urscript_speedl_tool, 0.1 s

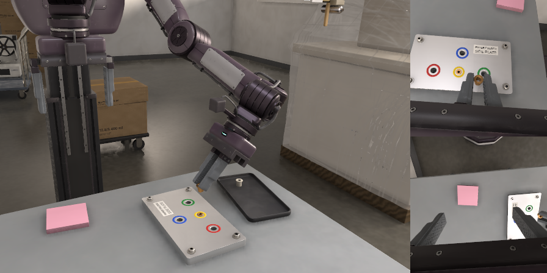R -235 191 668, 0 100 0, 87 0 49, 110. L 5 357 679, -55 78 -30, -48 -1 88, 15. Camera 421, 1 35 94, 100 -3 0

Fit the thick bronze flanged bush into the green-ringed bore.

speedl(in_tool([0.000, 0.000, 0.000, 0.00, 0.00, 0.00]), a=5) # right
rq_move(0) # right
speedl(in_tool([0.025, 0.036, 0.038, 0.37, 0.49, -0.30]), a=5) # left
rq_move(226) # left
